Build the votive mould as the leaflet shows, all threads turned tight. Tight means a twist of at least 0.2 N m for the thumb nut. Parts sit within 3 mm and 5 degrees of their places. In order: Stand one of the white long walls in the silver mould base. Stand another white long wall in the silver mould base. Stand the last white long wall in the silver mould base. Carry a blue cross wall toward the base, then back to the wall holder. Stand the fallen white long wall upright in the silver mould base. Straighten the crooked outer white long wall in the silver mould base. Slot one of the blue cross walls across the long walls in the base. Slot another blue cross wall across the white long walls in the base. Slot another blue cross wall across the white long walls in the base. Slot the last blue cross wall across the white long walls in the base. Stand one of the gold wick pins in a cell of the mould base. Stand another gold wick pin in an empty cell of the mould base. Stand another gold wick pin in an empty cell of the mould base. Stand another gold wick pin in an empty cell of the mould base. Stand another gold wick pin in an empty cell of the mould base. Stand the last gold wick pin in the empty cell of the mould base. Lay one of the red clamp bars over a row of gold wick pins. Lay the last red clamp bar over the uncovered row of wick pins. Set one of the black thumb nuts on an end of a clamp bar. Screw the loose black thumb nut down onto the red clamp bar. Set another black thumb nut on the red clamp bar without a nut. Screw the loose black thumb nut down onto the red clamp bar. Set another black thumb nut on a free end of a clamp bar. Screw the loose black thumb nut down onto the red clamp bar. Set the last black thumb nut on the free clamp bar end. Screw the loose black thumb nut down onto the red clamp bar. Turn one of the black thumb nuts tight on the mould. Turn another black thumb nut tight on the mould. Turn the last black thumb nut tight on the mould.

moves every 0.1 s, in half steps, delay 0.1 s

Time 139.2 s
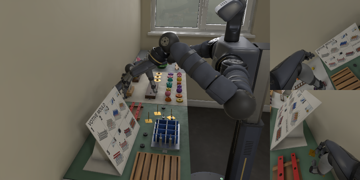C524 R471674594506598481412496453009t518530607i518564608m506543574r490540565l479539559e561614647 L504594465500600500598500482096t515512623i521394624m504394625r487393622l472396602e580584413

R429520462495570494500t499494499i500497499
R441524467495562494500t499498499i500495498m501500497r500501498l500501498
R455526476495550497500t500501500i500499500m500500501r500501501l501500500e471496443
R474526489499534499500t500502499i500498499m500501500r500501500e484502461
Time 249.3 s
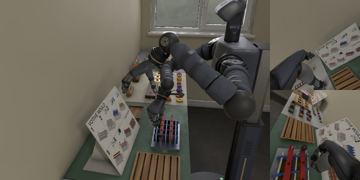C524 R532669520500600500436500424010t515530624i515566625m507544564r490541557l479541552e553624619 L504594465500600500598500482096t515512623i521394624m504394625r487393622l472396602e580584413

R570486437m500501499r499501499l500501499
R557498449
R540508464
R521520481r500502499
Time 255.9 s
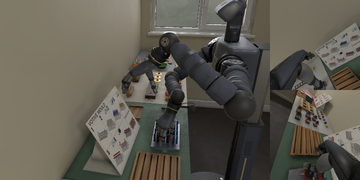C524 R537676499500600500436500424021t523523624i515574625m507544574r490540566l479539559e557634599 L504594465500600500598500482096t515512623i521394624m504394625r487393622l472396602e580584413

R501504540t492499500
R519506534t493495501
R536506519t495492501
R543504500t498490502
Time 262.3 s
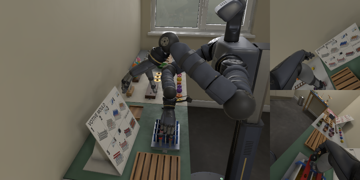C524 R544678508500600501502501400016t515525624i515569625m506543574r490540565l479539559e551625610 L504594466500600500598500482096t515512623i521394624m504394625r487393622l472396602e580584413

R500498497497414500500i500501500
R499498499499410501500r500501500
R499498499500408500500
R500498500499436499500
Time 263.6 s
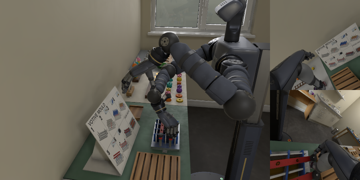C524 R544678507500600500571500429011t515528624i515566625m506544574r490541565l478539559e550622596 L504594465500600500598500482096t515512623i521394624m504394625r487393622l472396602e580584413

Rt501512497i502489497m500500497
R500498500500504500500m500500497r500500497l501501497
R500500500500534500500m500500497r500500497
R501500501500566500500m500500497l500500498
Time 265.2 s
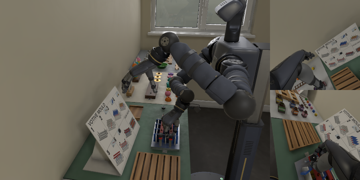C524 R544678508500600499406500467011t514529624i516564624m506545563r490543556l478542551e566645597 L504594466500600500598500482096t515512623i521394624m504394625r487393622l472396602e580584413

R499498499503556500500
hold
Rt505513497i500491498
R499498499500502500500
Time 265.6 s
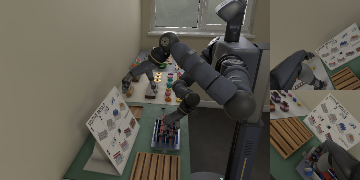C524 R544678508500600499400500491011t514529624i516564625m506545563r490543556l478542551e568646590 L504594465500600500598500482096t515512623i521394624m504394625r487393622l472396602e580584413

hold
hold
R500500500500500500500
R500500500
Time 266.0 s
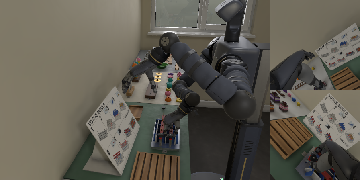C524 R544678508499600498400499492011t516529624i515564625m506545563r490543556l478542551e568646590 L504594465500600500598500482096t515512623i521394624m504394625r487393622l472396602e580584413

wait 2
Rt502511497i501492498
Rt501505499i501496499
R497500497503498497500t500499500i500501500
Rt500498500i500502500
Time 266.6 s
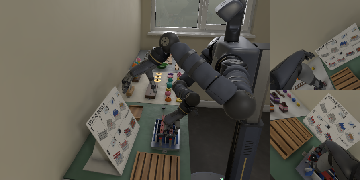C524 R544678508499600498400499492012t516528625i515565625m506545563r490543556l478542551e568646590 L504594465500600500598500482096t515512623i521394624m504394625r487393622l472396602e580584413

Rt501498500i500503500
Rt501497500i500504500
R500500500
Rt500498500
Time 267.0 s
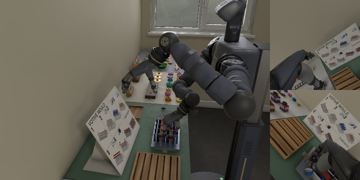C524 R544678507500600499400500491017t516524625i515568625m506545563r490543556l478542551e568646590 L504594465500600500598500482096t515512623i521394624m504394625r487393622l472396602e580584413

Rt500498500i500501500m500499504r500498503l500499501
Rt499499500i500501500m500500506r500498506l501498505
R500498500m500500506r500498506l500498504
R500488500m500500506r500500503l501499506
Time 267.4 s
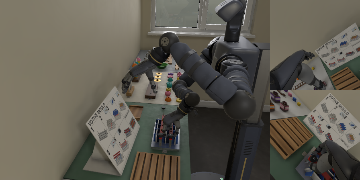C524 R544678507501600499400500491020t515523625i515570625m506544569r490540561l478540554e568646590 L504594465500600500598500482096t515512623i521394624m504394625r487393622l472396602e580584413

R500476500t500499500i500502501m500499504r500500502
R497470508t500498500i500503501m500499504r500500502l501499504
R490474519501498501500i500502500m500500502r500500502l500500502
R476482545501494501500r500500502l500500501e469476549
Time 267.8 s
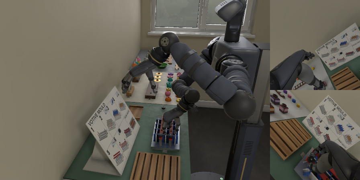C524 R543673509500600500400500491022t515521625i515573626m507543573r490540564l479539559e567645590 L504594465500600500598500482096t515512623i521394624m504394625r487393622l472396602e580584413

R462492571500492500500r500500502e461470583
R451500589500490500500e473476605
R446504596499488499500e491484610
R446506599500488500500e501484612
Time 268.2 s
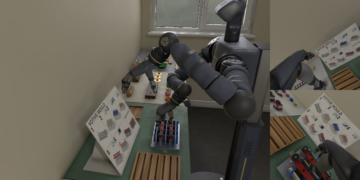C524 R534672526500600500401500483022t515521625i515573625m507544574r490540566l479539559e561639610 L504594466500600500598500482096t515512623i521394624m504394625r487393622l472396602e580584413

R446508599500488500500
R446510599500488500500e521488602
R445510600500488500500e527486596
R446510599500488500500e527478591
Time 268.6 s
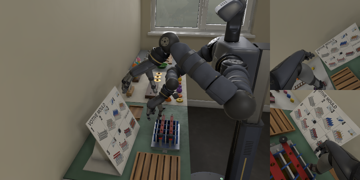C524 R523674548500600500403500475022t515521625i515573625m507544574r490540566l479539559e565636633 L504594465500600500598500482096t515512623i521394624m504394625r487393622l472396602e580584413

R443510599500488500500e526470584
R445512597500488500500e527468578
R446512599500488500500e528466571
R446512599500490500500
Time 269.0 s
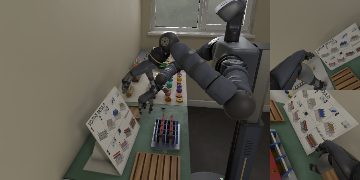C524 R511676569500600500406500466022t515521625i515573625m507544574r490540566l479539559e571630650 L504594465500600500598500482096t515512623i521394624m504394625r487393622l472396602e580584413

R446512599500490500500
R446514599500488500500
R445512597500488500500
R445514597500488500500
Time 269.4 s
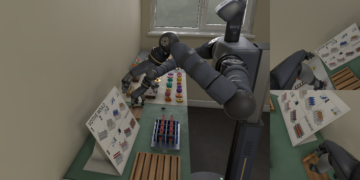C524 R500679590500600500409500458022t515521625i515573625m507544574r490540566l479539559e576623659 L504594465500600500598500482096t515512623i521394624m504394625r487393622l472396602e580584413

R446514599500488500500
R446516599501488501500
R448518598501488501500
R446518596500488500500
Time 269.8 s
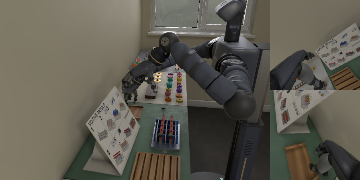C524 R488682611500600500413500451022t515521625i515573625m507544574r490540566l479539559e577619662 L504594465500600500598500482096t515512623i521394624m504394625r487393622l472396602e580584413

R446518596500488500500
R453522585500488500500
R461524570501490501500
R476526545501494501500
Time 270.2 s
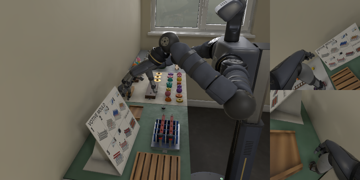C524 R478687630500600500417500444022t515521625i515573625m507544574r490540566l479539559e573620658 L504594466500600500598500482096t515512623i521394624m504394625r487393622l472396602e580584413

R490526519
R498518504
hold
R500500500
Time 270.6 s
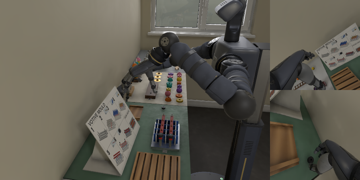C524 R477690632500600500418500443022t515521625i515573625m507544574r490540566l479539559e571622655 L504594465500600500598500482096t515512623i521394624m504394625r487393622l472396602e580584413

hold
hold
R500504500500498500500
R500510500
R500518500
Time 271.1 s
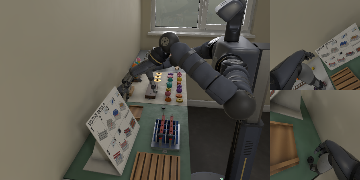C524 R477692632500600500418500442022t515521625i515573625m507544574r490540566l479539559e571623655 L504594465500600500598500482096t515512623i521394624m504394625r487393622l472396602e580584413

R499524501t500503500i500499500
R501524501t500506500i500495500
R500520500
R500510500t500505500i500495500e495498497
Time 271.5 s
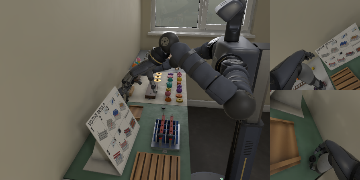C524 R477696633500600500418500442016t515526625i515569625m507544574r490540566l479539559e570625652 L504594465500600500598500482096t515512623i521394624m504394625r487393622l472396602e580584413

Rt500505500i500495500
Rt500505500i500495500
Rt500505500i500495500
Rt500504499i500496499
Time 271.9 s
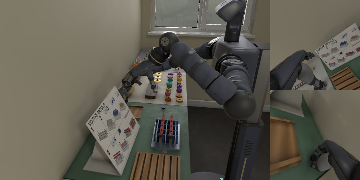C524 R477696632500600500418500442011t515529625i515566626m507544574r490540566l479539559e570624652 L504594465500600500598500482096t515512623i521394624m504394625r487393622l472396602e580584413

Rt500508497i501492497m500500497r500500498l500500498
Rt500508497i501491497r500500497l501500497
R501494499t500510497i501490497m500500497
R504482496t501510498i501491498m500500497r500500497l501501497
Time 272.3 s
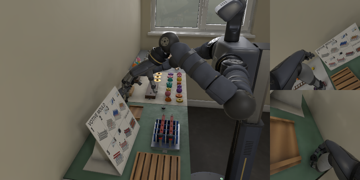C524 R477696632500600500418500442010t515529624i515565625m507544571r490540563l479539557e570624653 L504594465500600500598500482096t515512623i521394624m504394625r487393622l472396602e580584413

R518470481500496500500m500500497r500500497
R536462462500494500500m500500497l500500498
R554460444500494500500m500500497r500500497l500500498
R568462432499494499500
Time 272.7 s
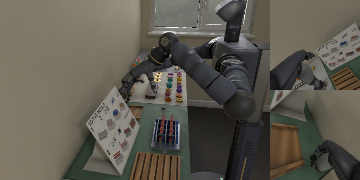C524 R484689625500600501420500440010t515530625i515565625m507544567r490540560l479540554e576621660 L504594465500600500598500482096t515512623i521394624m504394625r487393622l472396602e580584413

R572464425499492499500m500500497r500501497l500501498
R574466424500490500500
R573466422500492500500e521484524
R574468421499492499500t500509498m500501498r499501499l500501499e516486518
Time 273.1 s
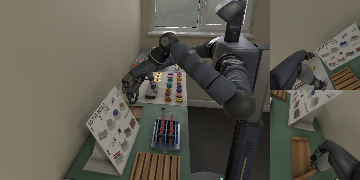C524 R499682609500600501424500435010t515530625i515565625m507544564r490541557l479541552e582618667 L504594465500600500598500482096t515512623i521394624m504394625r487393622l472396602e580584413

R574468421499492499500
R575470422499492499500
R574470424499492499500r500501499
R574472424499492499500
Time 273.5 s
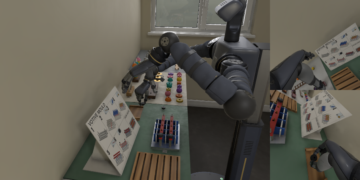C524 R515675592500600500428500431010t515530625i515565625m507545563r490542556l478542551e584617668 L504594465500600500598500482096t515512623i521394624m504394625r487393622l472396602e580584413

R574474421500490500500
R574474421500490500500
R573476422500492500500
R572478425500492500500
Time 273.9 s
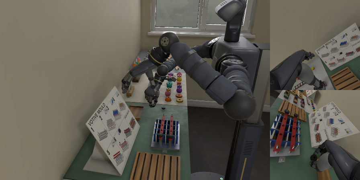C524 R530670575499600500432500427010t515530625i515565625m507545563r490542556l478542551e582621665 L504594465500600500598500482096t515512623i521394624m504394625r487393622l472396602e580584413

R565486434499492499500e476518470
R550496448e479516473
R530508468500496500500
R515518487
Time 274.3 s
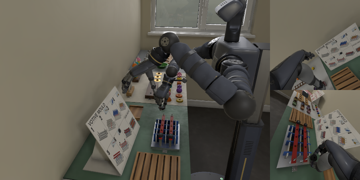C524 R541668563499600500435500424010t515530625i515565625m507545563r490542556l478542551e578625660 L504594465500600500598500482096t515512623i521394624m504394625r487393622l472396602e580584413

R504518499
hold
R500502500
hold
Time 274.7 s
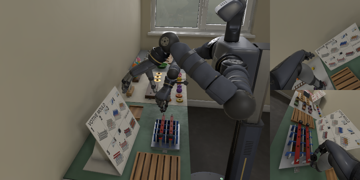C524 R541671563500600500436500423010t515530625i515565625m507545563r490542556l478542551e579626659 L504594465500600500598500482096t515512623i521394624m504394625r487393622l472396602e580584413

hold
R500502500
R501508501499500499500
R501512501
R501510501
R500510500
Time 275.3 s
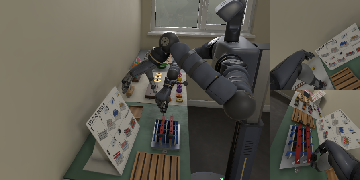C524 R542673563500600499436500423010t515530625i515565625m507545563r490542556l478542551e580627659 L504594465500600500598500482096t515512623i521394624m504394625r487393622l472396602e580584413

R500510500
R500510500
R500512500
R500512500
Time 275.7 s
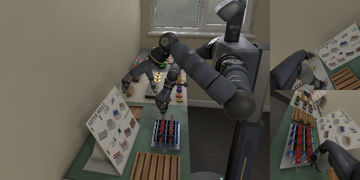C524 R542675563500600500436500423010t515530625i515565625m507545563r490542556l478542551e580628659 L504594465500600500598500482096t515512623i521394624m504394625r487393622l472396602e580584413

R500512500
R500510500
R500506500
R500502500
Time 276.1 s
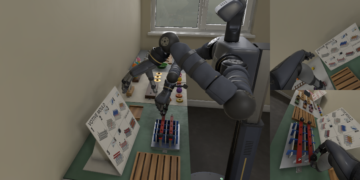C524 R542677563500600500436500423011t515529625i515565625m507545563r490542556l478542551e581629659 L504594465500600500598500482096t515512623i521394624m504394625r487393622l472396602e580584413

R500502500
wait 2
Rt500508498i501493499r500501500
Rt500503499i500497499
R500500500t500499500i500501500r500499500
Rt500498500i500502500r500499500
Rt500497500i500503500
Rt500496500i500504500
Rt500491500i500507500m500499505r500498502l500499503
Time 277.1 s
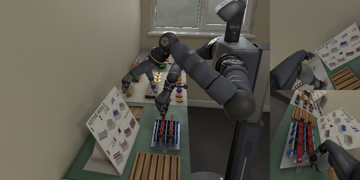C524 R542677563500600500436500423015t515526625i515568625m507545563r490542556l478542551e581629659 L504594465500600500598500482096t515512623i521394624m504394625r487393622l472396602e580584413

Rt500493500m500498507r500499506
Rm500498508l501497504
Rm499500506r500500504l501499504
Rm499501504r500500502l500499504
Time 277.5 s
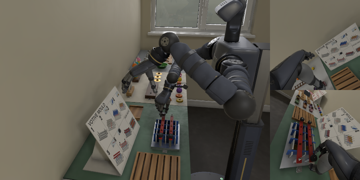C524 R542677563500600500436500423024t515519625i515574625m507543570r490541562l479539555e581629659 L504594465500600500598500482096t515512623i521394624m504394625r487393622l472396602e580584413

Rr500500502
Rm500500502r500500502l500500502
Rr500500502
R500498500r500500502
R499498499501500499500
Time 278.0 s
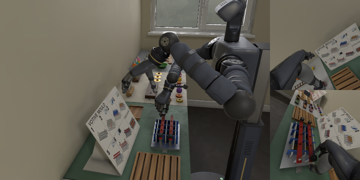C524 R542677563500600500436500423025t515519625i515575625m506543574r490540565l478539559e581629659 L504594465500600500598500482096t515512623i521394624m504394625r487393622l472396602e580584413

R497500500
R502500506
R509496510
R508496509
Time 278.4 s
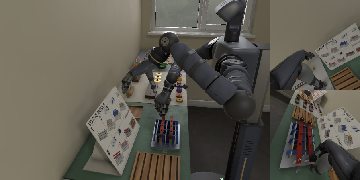C524 R542677564501600500436501423025t515519625i515575625m506543574r490540566l478539559e581628660 L504594465500600500598500482096t515512623i521394624m504394625r487393622l472396602e580584413

hold
hold
hold
R496498517
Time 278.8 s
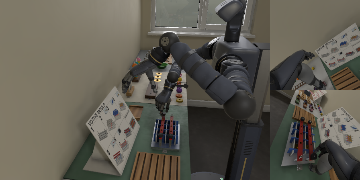C524 R542677565501600500436501423025t515519625i515575625m506543574r490540566l478539559e582628660 L504594465500600500598500482096t515512623i521394624m504394625r487393622l472396602e580584413

R495498537
R505496541
R521498535
R534498518i501496500
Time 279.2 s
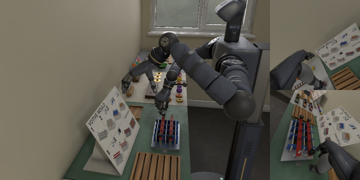C524 R543676571501600500436500424027t515519625i514578626m506543574r490540566l478539559e587625666 L504594465500600500598500482096t515512623i521394624m504394625r487393622l472396602e580584413

R540498497500500500500i501495500
R535500477i502495500
R526500460
R502502458i501503500
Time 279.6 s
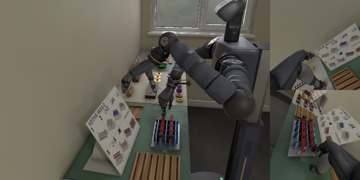C524 R549676570500600500435500424022t515519625i515569625m506543574r490540566l478539559e588627665 L504594466500600500598500482096t515512623i521394624m504394625r487393622l472396602e580584413

R479504465i500504500
R466504482i499505500
R459504502i499507501e481488493
R462502523i498507501
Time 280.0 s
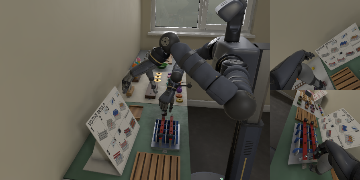C524 R546676564501600500436501423024t515519625i517572625m506543574r490540566l478539559e583628661 L504594465500600500598500482096t515512623i521394624m504394625r487393622l472396602e580584413

R475500538
R501498540
R521496532i499498500
R533498516i500497500
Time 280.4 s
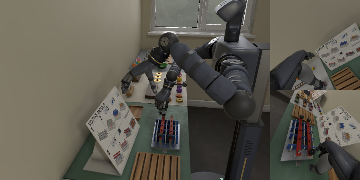C524 R543676571501600500435501424027t515519625i514579626m506543574r490540566l478539559e587625666 L504594466500600500598500482096t515512623i521394624m504394625r487393622l472396602e580584413

R540498497i500495499
R535500477i502494499
R529502458
R503502455
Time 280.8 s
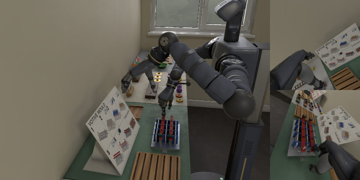C524 R549676571500600500435500424022t515519625i515569624m506543574r490540566l478539559e588627665 L504594466500600500598500482096t515512623i521394624m504394625r487393622l472396602e580584413

R482504462i500505501
R464504481i499507502
R456504502i499508502
R462502523i498508501
